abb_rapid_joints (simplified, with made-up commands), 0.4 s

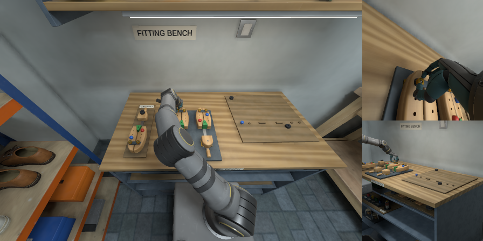R joints -62 51 -56 80 15 43 48, 582 178 62, 0 0 -100, 87 -49 -1, 9, tips 14 23 90, 15 53 92, 6 37 54. Torso joints 474. Base. Head 0 49. Camera 17 160 623, 65 0 -76, 0 -100 0
MoveAbsJ [-62.4,50.7,-55.8,80.0,14.5,42.8,48.2], v10, fine, tool0;
g_MoveTo 9.0;
Set_thumb [14.1,23.3,90.2];
Set_index [15.1,52.8,91.7];
Set_middle [5.6,37.0,53.5];
Set_torso [474.1];
Set_base [0.0,0.0,0.0];
Set_head [0.1,49.4];

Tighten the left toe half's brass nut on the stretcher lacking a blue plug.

MoveAbsJ [-23.4,31.9,-9.8,89.3,23.8,24.2,-25.7], v500, fine, tool0;
g_MoveTo 11.8;
Set_thumb [14.1,22.3,90.4];
Set_index [14.6,55.7,91.9];
Set_middle [5.6,37.0,58.7];
Set_base [0.0,0.1,0.0];
